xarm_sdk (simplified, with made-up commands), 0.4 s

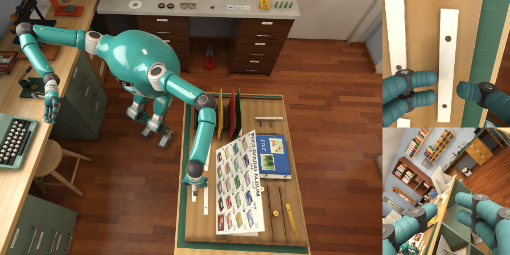R 573 -22 1075, 65 76 0, 53 -46 -71, 20, tips 0 -19 145, 12 18 147, -12 18 147. L 420 659 839, 1 -1 -100, 53 -85 1, 20, tips 0 19 130, 12 -18 130, -12 -18 130. Base. Camera 687 813 2002, -40 -26 -88, -54 84 0
right.set_servo_cartesian([573.2, -22.2, 1074.8, -90.3, -44.4, -40.6])
right.set_gripper_position(136)
right.move_thumb(0.0, -19.0, 145.3)
right.move_index(11.5, 18.2, 146.8)
right.move_middle(-11.5, 18.4, 146.9)
left.set_servo_cartesian([420.4, 658.8, 838.8, 179.4, -0.2, 32.3])
left.set_gripper_position(134)
left.move_thumb(0.0, 19.3, 129.6)
left.move_index(11.5, -17.5, 130.5)
left.move_middle(-11.5, -17.9, 130.2)
base.move(0.0, 0.0, 0.0)

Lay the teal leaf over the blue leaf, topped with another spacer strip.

right.set_servo_cartesian([573.2, -22.2, 1074.8, -90.3, -44.3, -40.6])
right.move_thumb(0.0, -19.1, 145.3)
right.move_index(11.5, 18.7, 146.5)
right.move_middle(-11.5, 18.2, 146.9)
left.set_servo_cartesian([420.6, 656.8, 824.7, 179.8, 0.1, 32.3])
left.set_gripper_position(133)
left.move_thumb(0.0, 18.9, 129.1)
left.move_index(11.5, -17.7, 130.4)
left.move_middle(-11.5, -18.1, 130.1)
base.move(-0.1, -0.1, 0.0)
